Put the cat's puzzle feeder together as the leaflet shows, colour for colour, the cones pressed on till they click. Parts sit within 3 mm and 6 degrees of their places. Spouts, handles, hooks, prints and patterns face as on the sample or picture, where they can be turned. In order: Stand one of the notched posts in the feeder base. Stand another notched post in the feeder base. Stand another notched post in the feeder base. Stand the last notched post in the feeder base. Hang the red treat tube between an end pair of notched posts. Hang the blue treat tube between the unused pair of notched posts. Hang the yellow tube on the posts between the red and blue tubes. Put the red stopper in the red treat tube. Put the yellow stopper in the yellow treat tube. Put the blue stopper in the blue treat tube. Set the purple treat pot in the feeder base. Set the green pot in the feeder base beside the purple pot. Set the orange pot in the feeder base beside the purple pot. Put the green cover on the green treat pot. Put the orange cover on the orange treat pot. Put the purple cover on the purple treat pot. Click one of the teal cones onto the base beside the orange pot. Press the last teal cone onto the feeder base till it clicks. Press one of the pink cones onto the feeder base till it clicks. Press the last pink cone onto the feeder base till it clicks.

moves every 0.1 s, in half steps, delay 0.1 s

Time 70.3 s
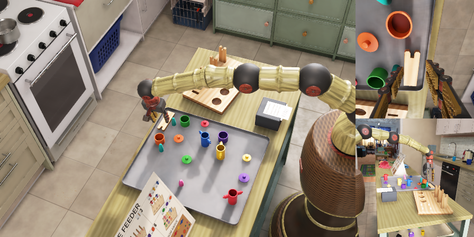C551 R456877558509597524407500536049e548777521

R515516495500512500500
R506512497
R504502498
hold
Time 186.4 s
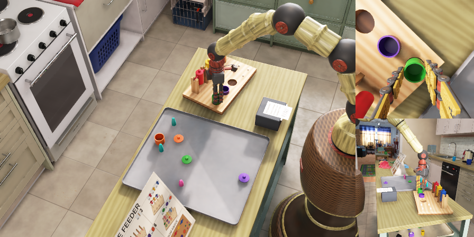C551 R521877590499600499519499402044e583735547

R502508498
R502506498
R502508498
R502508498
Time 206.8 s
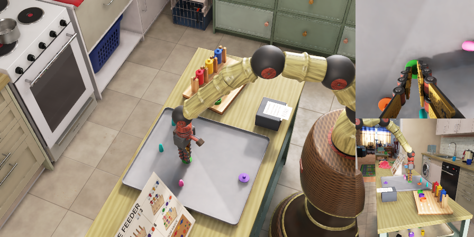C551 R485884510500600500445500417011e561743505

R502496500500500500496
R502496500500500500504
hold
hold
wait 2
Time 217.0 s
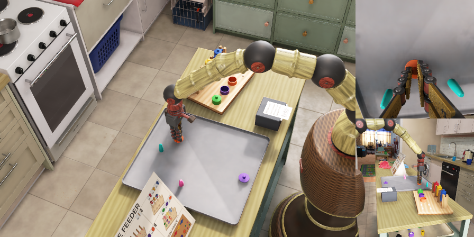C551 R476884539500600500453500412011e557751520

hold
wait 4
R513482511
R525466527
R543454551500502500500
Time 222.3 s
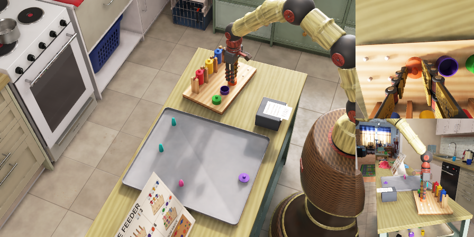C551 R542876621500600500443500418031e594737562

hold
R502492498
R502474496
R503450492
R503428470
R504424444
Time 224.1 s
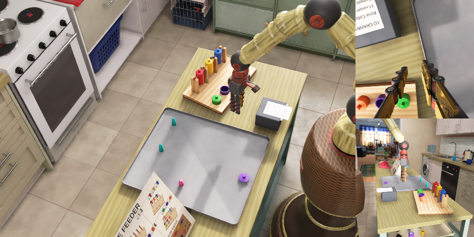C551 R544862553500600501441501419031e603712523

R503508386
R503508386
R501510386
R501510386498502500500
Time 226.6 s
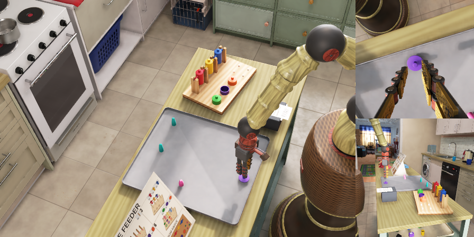C551 R546874485500600500438500421031e597714491

R502542502500498500500
R502538502
R504532502
R502522502
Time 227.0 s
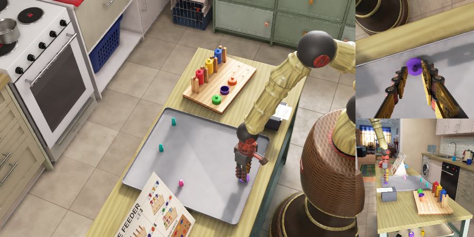C551 R545882485501600501439501421031e591720491

R502510502
hold
hold
hold
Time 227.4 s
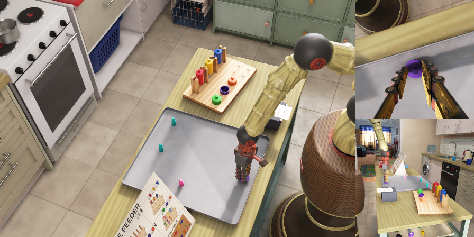C551 R546884485500600500439500421031e590721491

hold
hold
hold
hold
R502496502500500500477
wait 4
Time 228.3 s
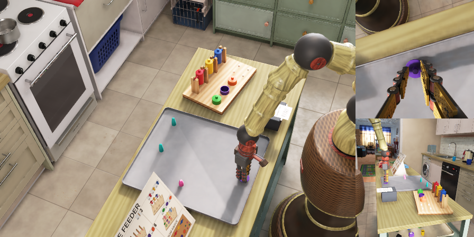C551 R545884485500600501439501421018e590721491

hold
hold
hold
R502496500500500502496
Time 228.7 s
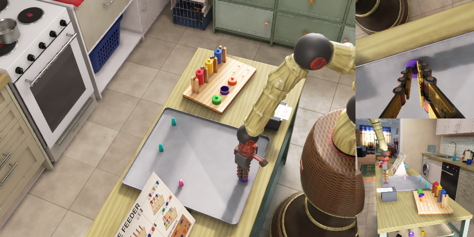C551 R545884485500600501439501421011e590721491

hold
hold
R502498502
hold
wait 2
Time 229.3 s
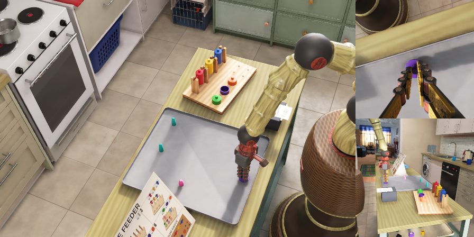C551 R545884485500600501439500421011e590720491

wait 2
R500484518
R498470540
R495462570498500500500
R495466594
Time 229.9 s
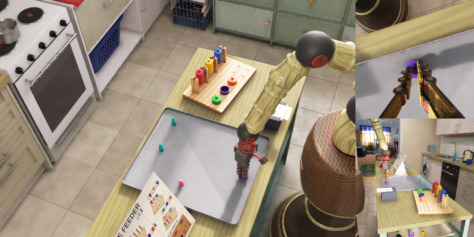C551 R545881490499600500439500421011e593718495

R491472608
R491476610502498498500
R491478612
R491478612
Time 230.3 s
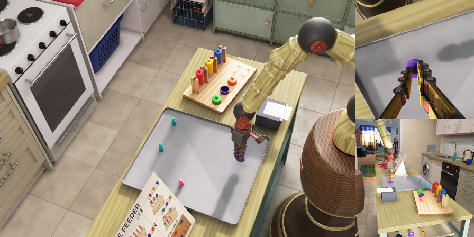C551 R543875511500600499440499420011e595716507

R491482614502498500500
R491482614
R489484613502498500500
R491486612
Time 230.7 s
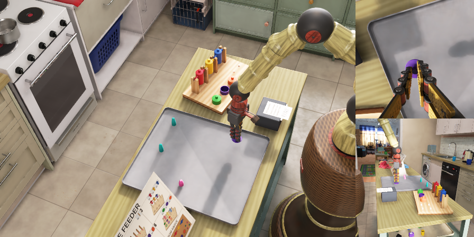C551 R540872534500600499440499420011e595716518

R491488612504498500500
R491486614
R491486614502498500500
R491490612
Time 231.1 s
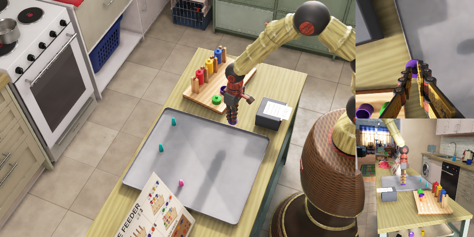C551 R537870557500600499441499419011e595719529

R489490611502498500500
R491492612
R489492611502498500500
R491494610
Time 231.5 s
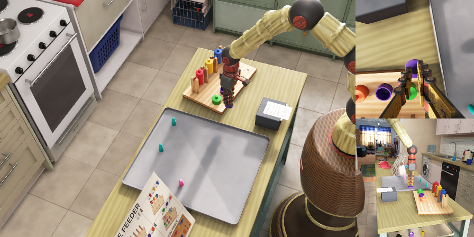C551 R535868580500600499442499418011e593724541

R489496605502498500500
R492500596
R495506572
R497508546
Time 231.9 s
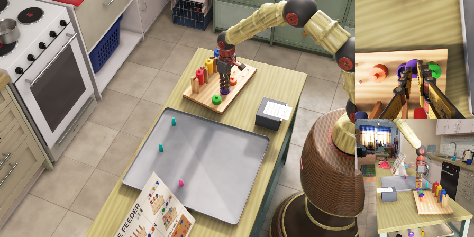C551 R532868601500600499443499418011e591730551

R500504522
R499498506
hold
hold
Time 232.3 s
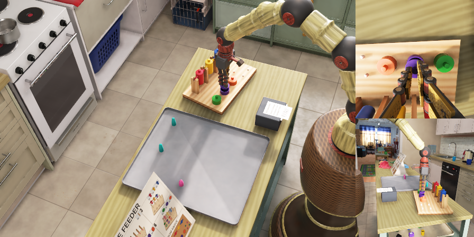C551 R532870606500600499443499418011e591732553

hold
hold
R502496496
R503496494
hold
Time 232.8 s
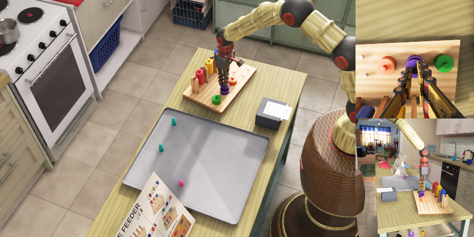C551 R532870605500600499443499418011e591732552

hold
hold
R500498498
R500502498
R502506498502498500500
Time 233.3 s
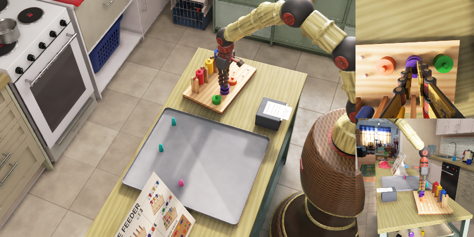C551 R531870605500600499443499418011e590732553

R502508498
R502508498
R500508498
R502508498
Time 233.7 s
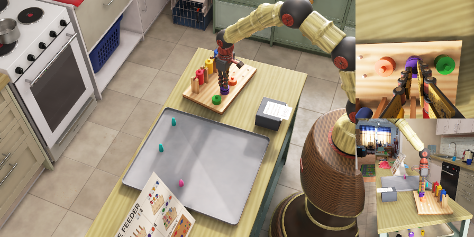C551 R531873605500600500444500417011e590733553

R502508498
R502508498
R502508496
R502506496
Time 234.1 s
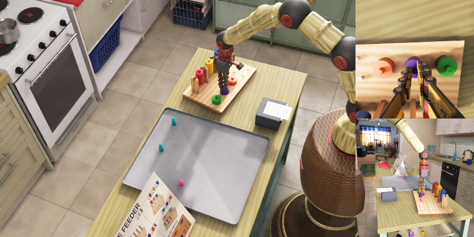C551 R532875605500600500444500417011e589735554

hold
hold
R502496498
hold
hold
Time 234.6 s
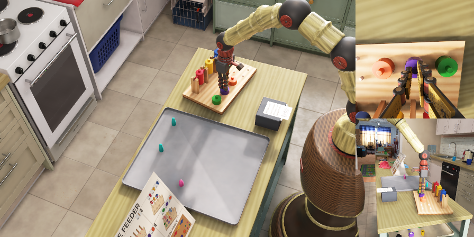C551 R532875605500600500444500417011e589735554

hold
R502496498500500500528
hold
hold
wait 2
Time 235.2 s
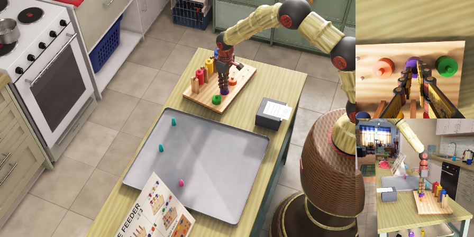C551 R532875605500600500444500417013e589735554

hold
hold
hold
hold
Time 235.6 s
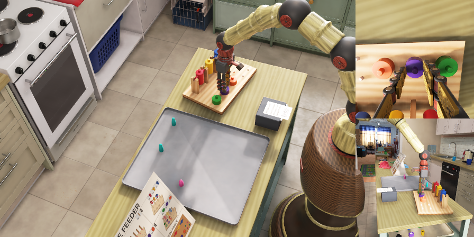C551 R532875605500600500444500417039e589735554

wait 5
R498490496
R495470491
R478456482
R448456461
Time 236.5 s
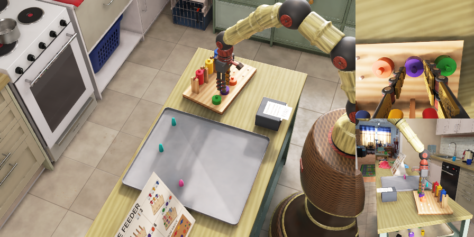C551 R531872604500600500444500417039e589732552

R421472442
R406484432
R404494432
R404496432
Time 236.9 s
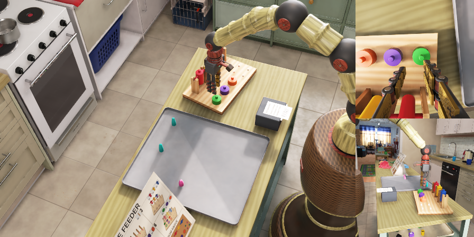C551 R514867593501600500444501417039e581734545

R406498432
R406500432
R406502432
R406506432
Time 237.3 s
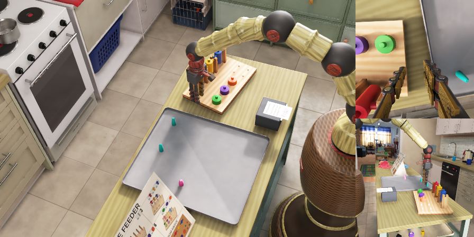C551 R495868579501600500444501417039e570740538

R406506432
R412510435
R423512444
R444516458
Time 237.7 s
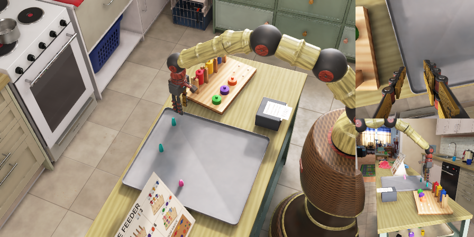C551 R476870566501600500444501417039e560750532

R466514475
R489508487
hold
hold
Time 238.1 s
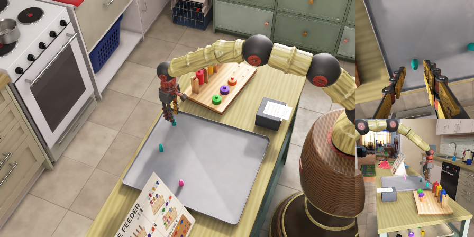C551 R469873561500600500444501417039e557753531

R502496500
hold
R500510500
R502526498500502500500
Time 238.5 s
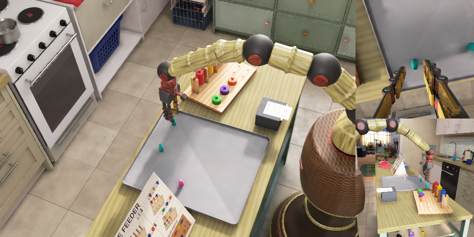C551 R469873561500600500444500417039e557754531

R504538498
R502540500
R502532500
R504526498
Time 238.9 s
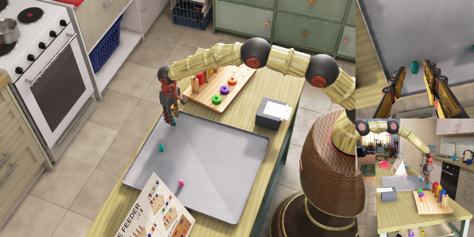C551 R469881562500600500443500418039e555759532

R502512498
hold
hold
hold
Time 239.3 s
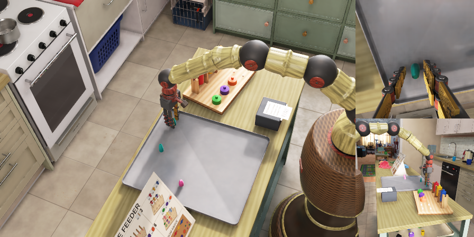C551 R469884562500600500443500418039e555761532

R502496496500500500471
hold
hold
hold
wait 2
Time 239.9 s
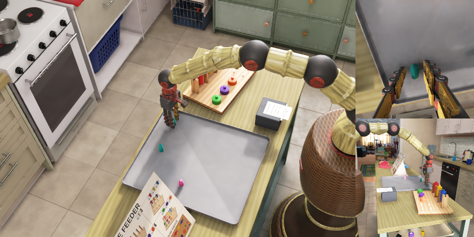C551 R469884562500600500443500418034e555761532

hold
hold
hold
hold
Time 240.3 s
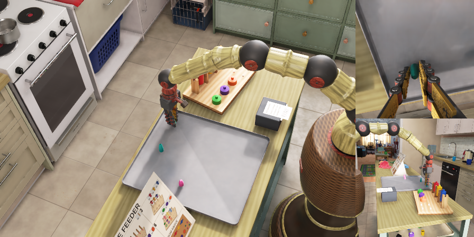C551 R469884562500600500443500418019e555761532

hold
hold
hold
hold
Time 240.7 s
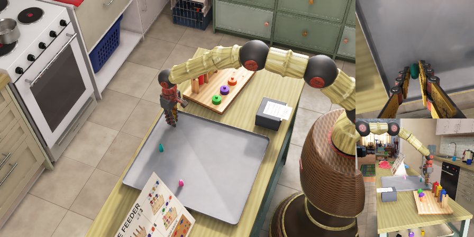C551 R469884562500600500443500418018e555761532

R512476501
R526456505500502500500
R553440511500510502500
R579442518500516500500
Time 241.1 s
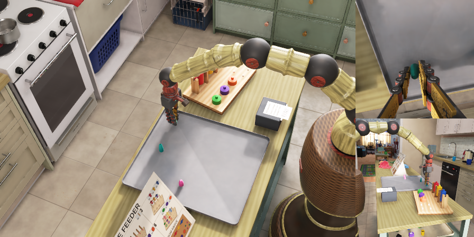C551 R472879563500600500442500418018e559753532

R594446526500520500500
R599454532500522498500
R601466538498522498500
R600470544500522498500
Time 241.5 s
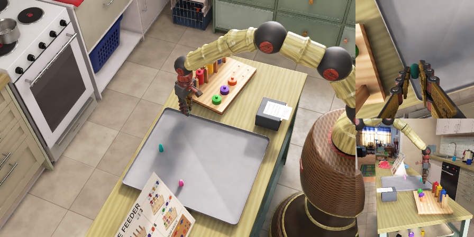C551 R491870569499600500431499427018e572737535

R597474552500522498500
R597476556500522498500
R594480564500520498500
R588482569500520498500
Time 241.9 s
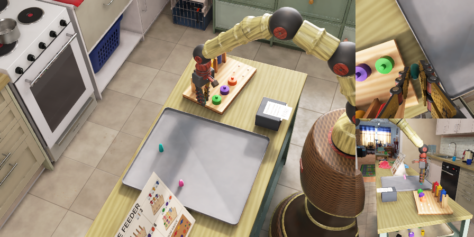C551 R511865580499600500421499439018e583729539

R583486575500522498500
R578488580500522498500
R572492586500522498500
R565492591502520498500
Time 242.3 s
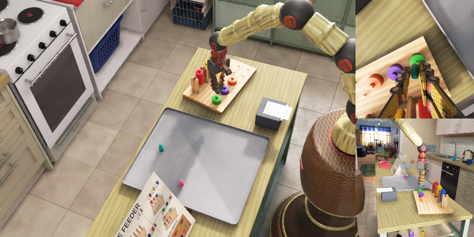C551 R527863596499600499413499451018e591727547

R559498594502520498500
R555502596502520500500
R548506599502522500500
R544510601502522500500
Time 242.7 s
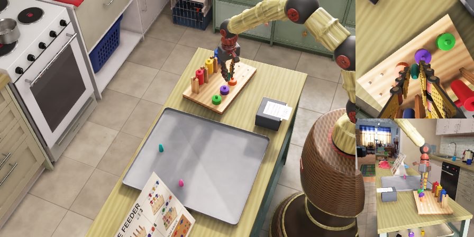C551 R538864616500600499407499464018e596731558

R537520596502520498500
R530528585502518500500
R518532560502514500500
R509530533502510500500
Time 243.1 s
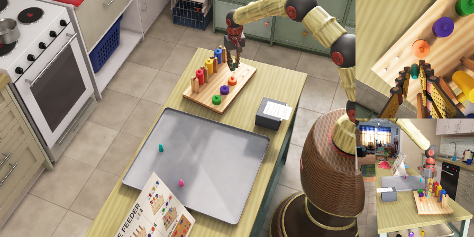C551 R545869635500600499402500478018e597740569

R503518510502506500500
hold
hold
hold
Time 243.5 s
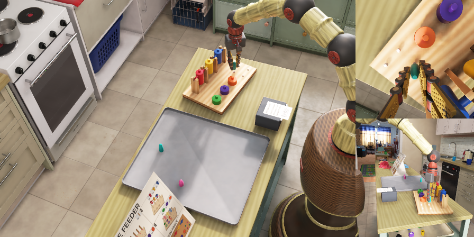C551 R545873638500600500402500482018e597742570

R502508496
R502518496
R502520496
R502512498
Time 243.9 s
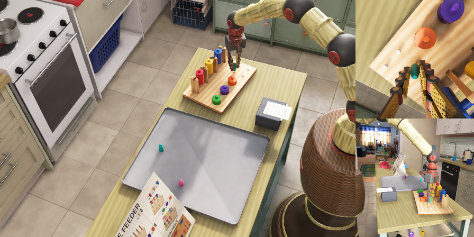C551 R545875638500600500402500481018e596744571

R502508498
R502506496
R502502496
hold
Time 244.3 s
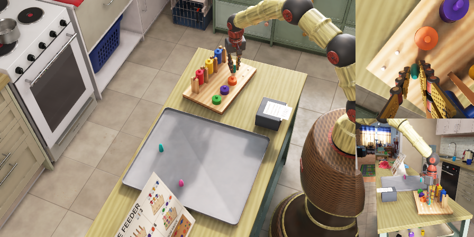C551 R545878638500600500402500481018e596745571

hold
R502504496
R502510496
R505516494
